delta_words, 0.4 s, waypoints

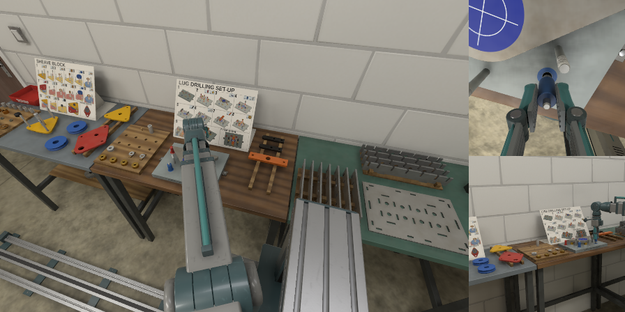R -142 711 610, 0 100 0, 99 0 10, 19. Base. Camera 786, 0 72 70, 100 0 0

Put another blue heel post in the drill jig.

R down 10 away 1 close 9 B499500500
